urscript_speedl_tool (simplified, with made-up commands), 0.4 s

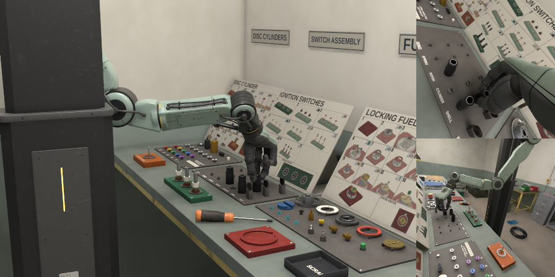R 145 470 1585, 0 100 0, 56 0 83, 15, tips 19 36 148, 31 68 150, 8 72 149, -13 49 79. Base. Camera 1347, 0 22 98, 100 1 0

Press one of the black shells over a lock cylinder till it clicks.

speedl(in_tool([0.002, -0.001, -0.045, 0.00, 0.00, 0.00]), a=5)
rq_move(255)
set_thumb([0.002, 0.017, -0.005])
set_index([-0.002, -0.011, -0.005])
set_middle([0.000, -0.008, -0.003])
set_ring([0.000, 0.000, -0.008])
set_base([0.000, 0.000, 0.000])
